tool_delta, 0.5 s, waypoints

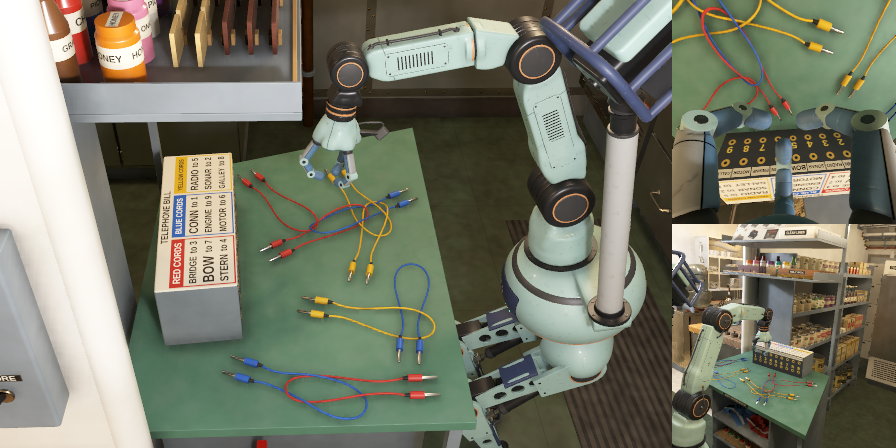R 5 923 1214, -11 99 -8, -40 -12 -91, 28, tips 0 -23 133, 19 11 132, -19 11 132. Base. Camera 1112, 1 65 76, 100 -2 0

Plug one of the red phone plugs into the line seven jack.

R501493584500500500499t500500500i500500500m500500500 B500500500
